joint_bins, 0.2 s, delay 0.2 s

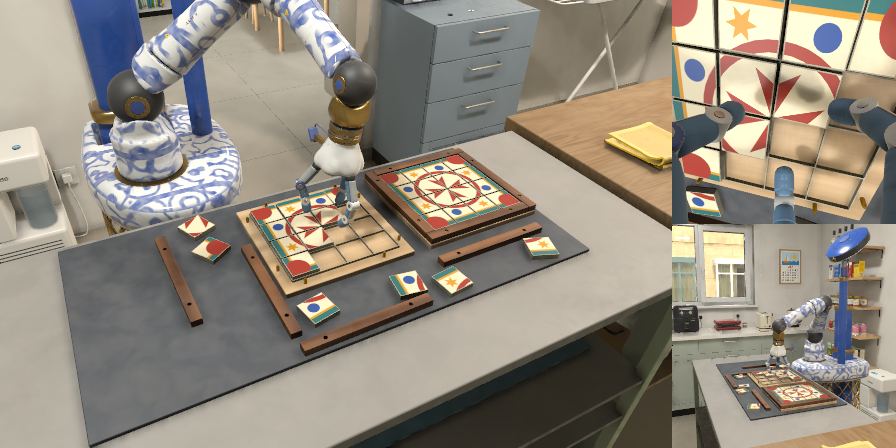R joints -82 46 -63 97 34 68 -57, 422 267 67, -2 -17 -99, 38 91 -16, 72, tips 0 -43 146, 40 23 146, -37 22 147. Torso joints 520. Base. Camera 1181 -119 680, -70 37 -61, 46 89 1

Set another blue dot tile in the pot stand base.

161 126 148 115 121 125 58 124 128 128 128 128 128 128 128 128 128 128 128 128 128
